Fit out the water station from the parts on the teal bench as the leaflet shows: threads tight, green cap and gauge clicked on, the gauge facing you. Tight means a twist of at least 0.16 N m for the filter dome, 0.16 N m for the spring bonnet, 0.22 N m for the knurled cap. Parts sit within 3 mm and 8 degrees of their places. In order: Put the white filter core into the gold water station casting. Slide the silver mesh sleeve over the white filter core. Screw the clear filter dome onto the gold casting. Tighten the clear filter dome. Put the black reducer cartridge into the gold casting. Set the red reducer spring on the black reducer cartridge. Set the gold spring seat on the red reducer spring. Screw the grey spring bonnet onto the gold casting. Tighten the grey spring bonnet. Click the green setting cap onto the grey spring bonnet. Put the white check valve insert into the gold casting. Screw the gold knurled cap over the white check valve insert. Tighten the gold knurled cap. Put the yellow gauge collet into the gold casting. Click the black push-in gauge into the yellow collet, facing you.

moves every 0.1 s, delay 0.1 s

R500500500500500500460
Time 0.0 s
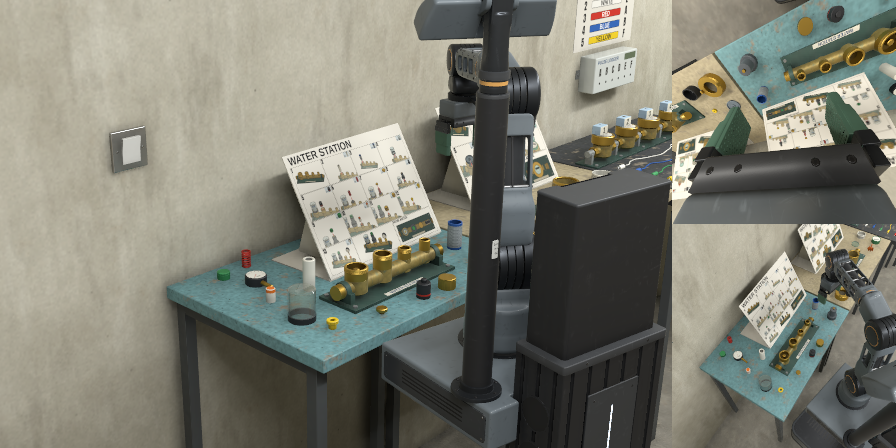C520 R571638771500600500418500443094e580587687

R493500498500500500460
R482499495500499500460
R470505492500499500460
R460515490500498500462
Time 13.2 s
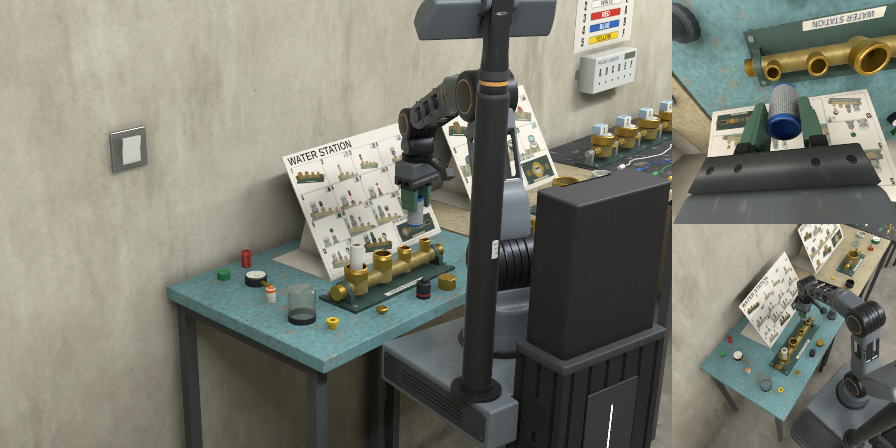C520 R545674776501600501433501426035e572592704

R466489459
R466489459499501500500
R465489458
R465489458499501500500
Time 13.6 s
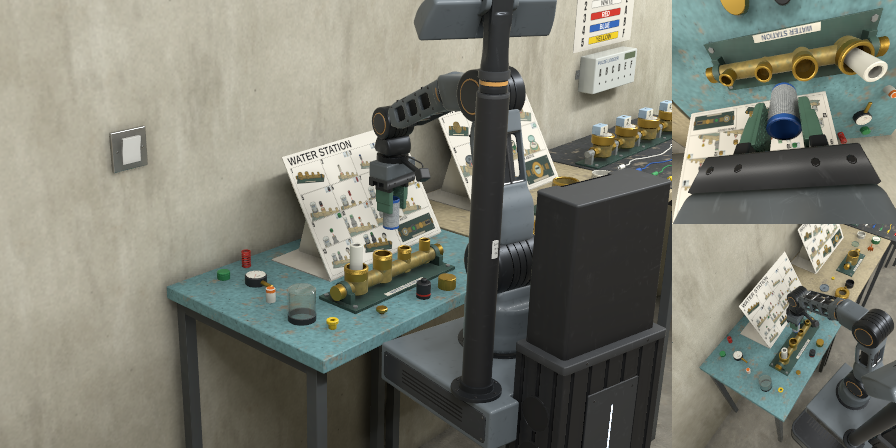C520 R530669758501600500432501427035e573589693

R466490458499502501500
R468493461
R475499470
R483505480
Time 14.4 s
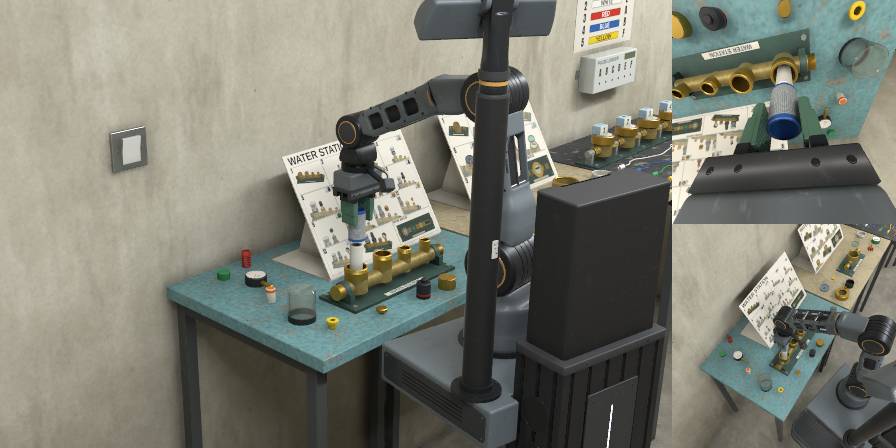C520 R513668737500600500431500428035e573588685

hold
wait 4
R499505501
R499510501
R500515500
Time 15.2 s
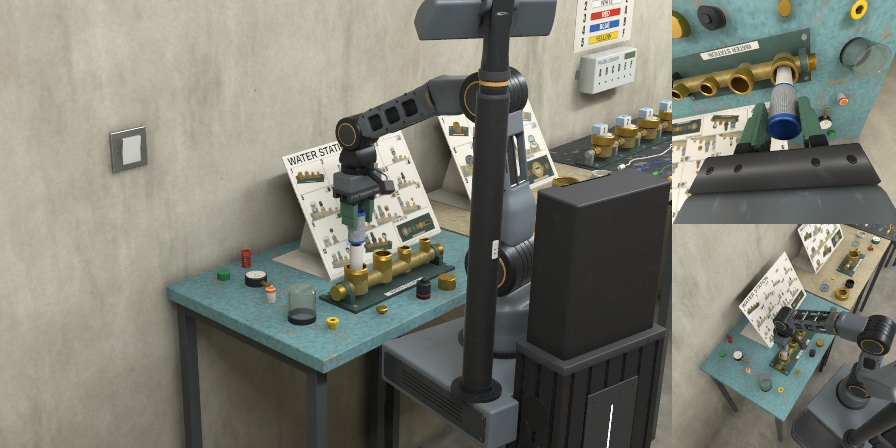C520 R513669737500600500431500428035e573588686

R500518500
R500524500
R500527500
R500527500
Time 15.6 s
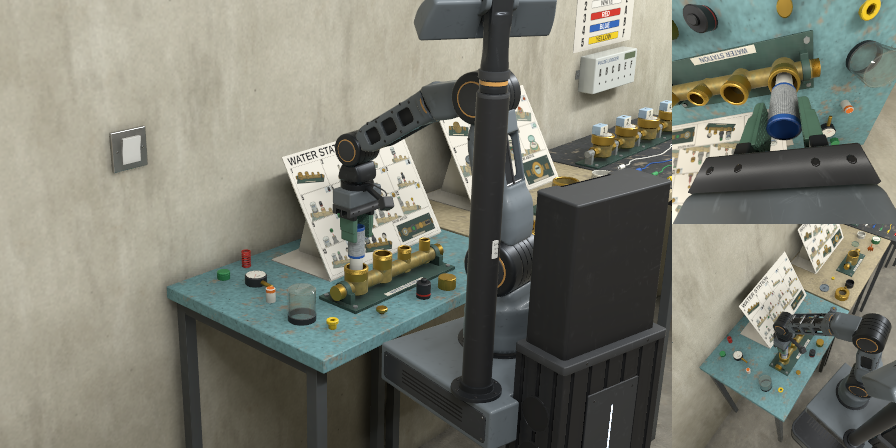C520 R513679737500600500431500428035e570588688

R500526500
R500519500
R500512500
hold
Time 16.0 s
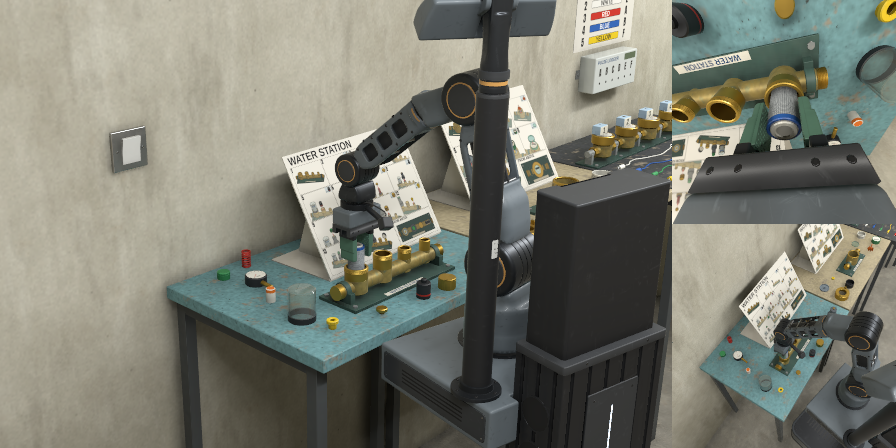C520 R513688737500600500431500428035e566590692

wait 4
R500500500
hold
hold
hold
R500500500500500500512
hold
hold
hold
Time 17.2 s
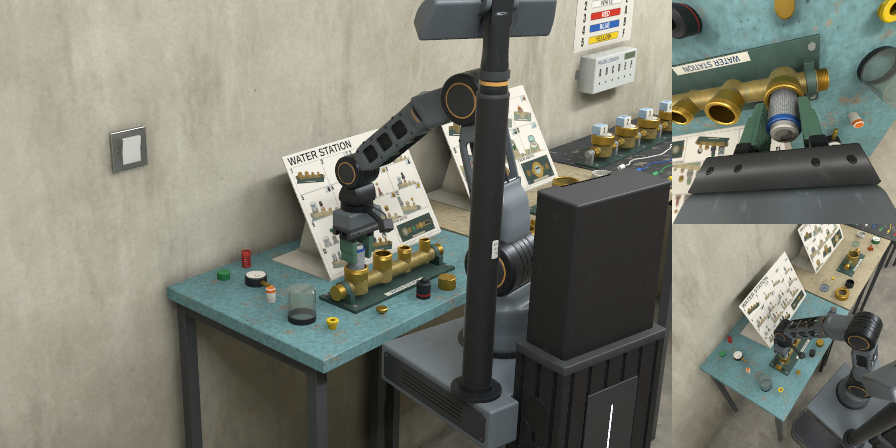C520 R513689737500600500431500428035e565590692

hold
hold
R500495500
R500484500
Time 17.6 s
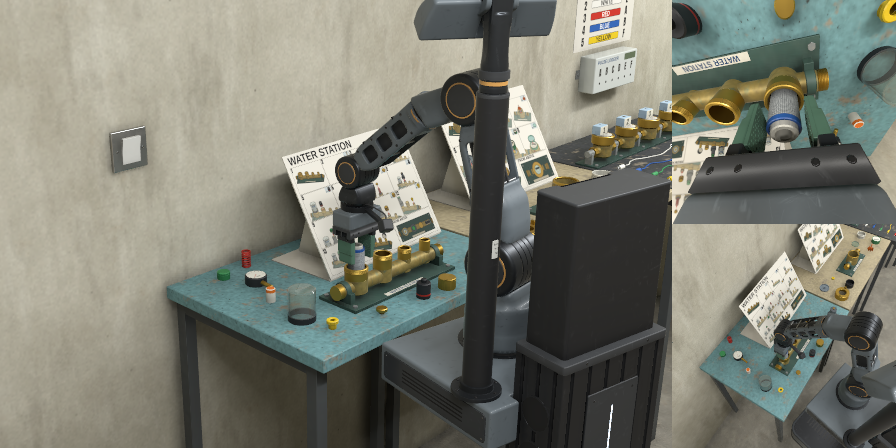C520 R513689737500600500431500428047e565590692

R499475499500499500500
R495474495500494500500
R487480489500487500529
R478490480500477500500
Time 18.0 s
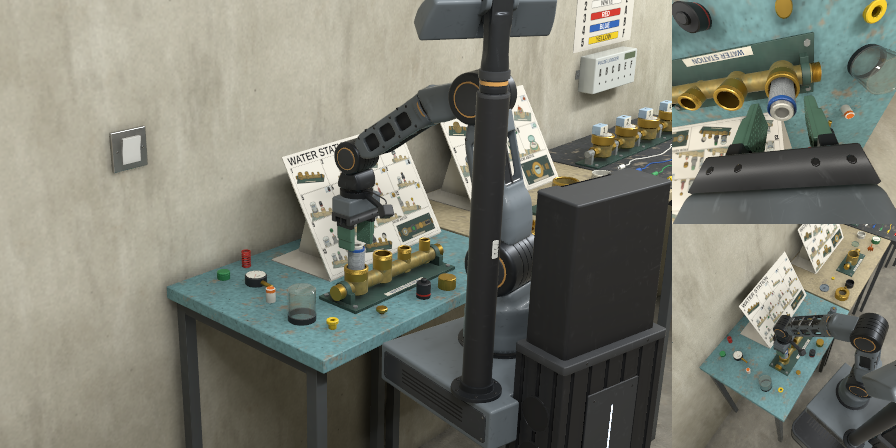C520 R512680736500600500434500425047e569589689

R472500474500470500500
R469506472500467500500
R469510471500467500500
R469513471500467500500
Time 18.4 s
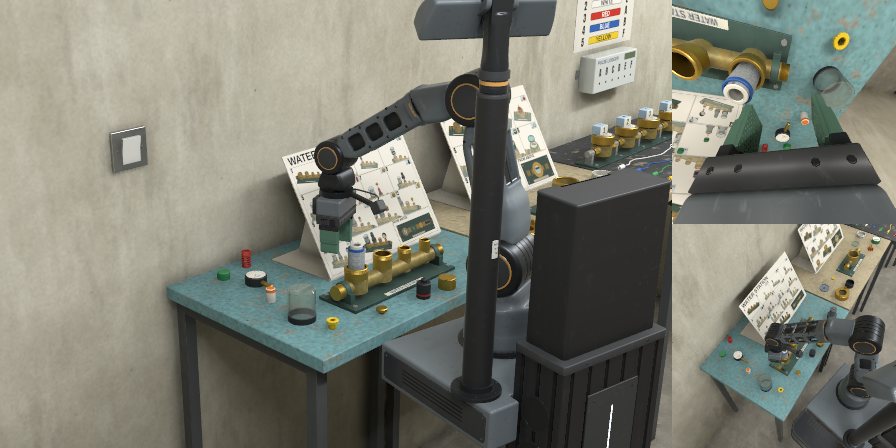C520 R500678726500600500470500405067e565589688

R470515473499468500500
R475518477499473500500
R481519482500479501500
R488517489500487501500
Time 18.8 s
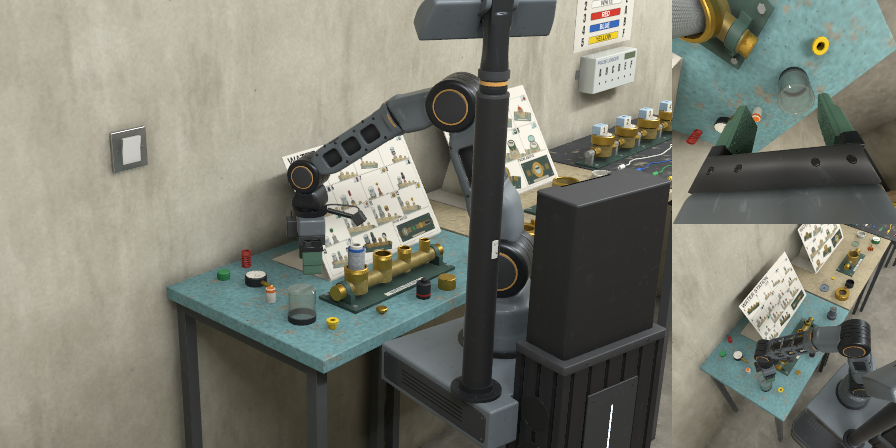C520 R488685714501600500516500401076e556592688

R494513495500494501500
R498509499
R500505500
hold
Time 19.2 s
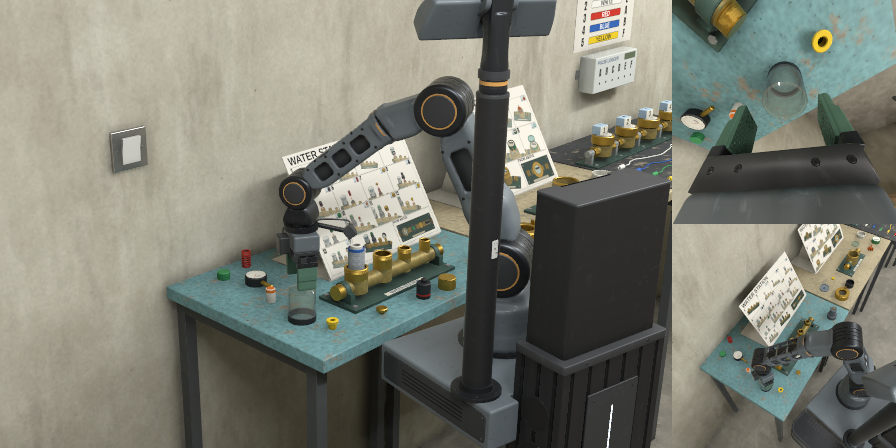C520 R484691711500600500529500404076e551593688

hold
R500500500
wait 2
R501509499
R501518499
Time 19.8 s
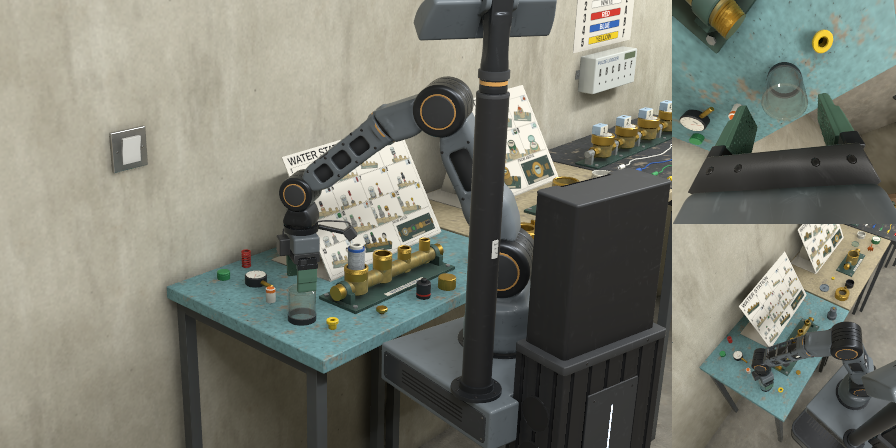C520 R484691711500600500529500404076e551594689

R500521500500499499500
R500518500500499499477
R500513500500500500500
R501508500
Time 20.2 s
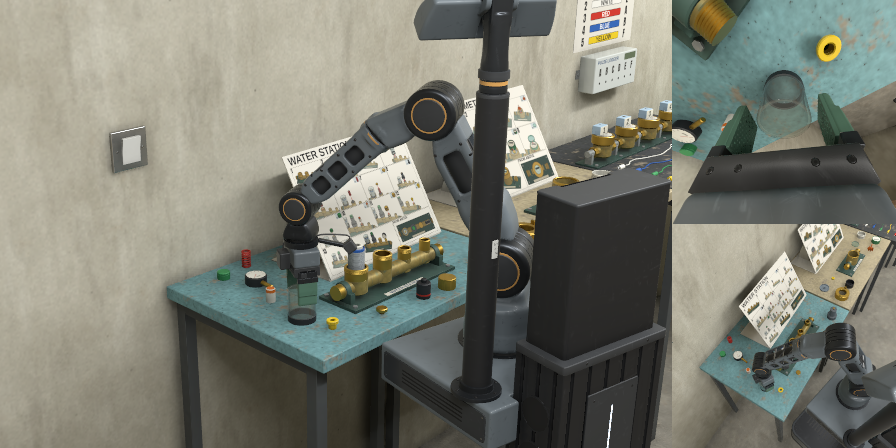C520 R484700711501600500529500404076e547596690

R500504500
hold
hold
hold
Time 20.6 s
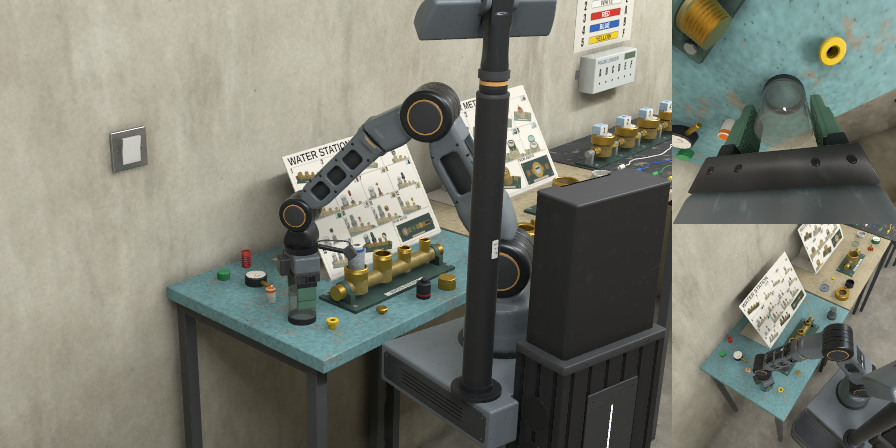C520 R484702711500600500529500404058e545597690

hold
R500499500500500500492
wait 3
R501486501
R502471502500498500500
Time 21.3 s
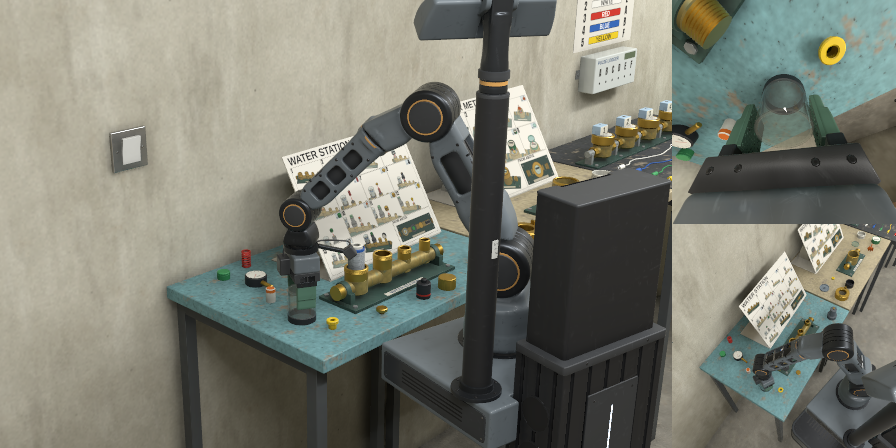C520 R485701711501600500529500404058e545596690

R505460504500493500500
R509456508500488500500
R515457514500481500500
R520460519500474500500
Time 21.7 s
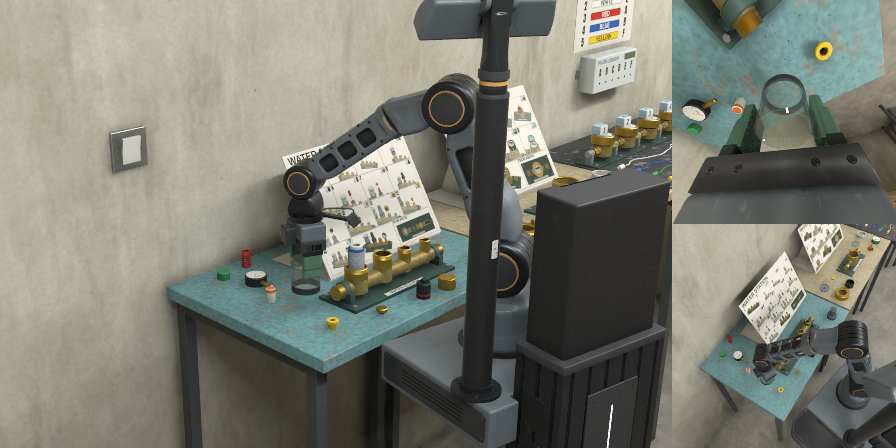C520 R489681714500600500547500412058e558591687

R522467521500471500500
R523475522500470499500
R523481522500470499500
R523484522500470500500
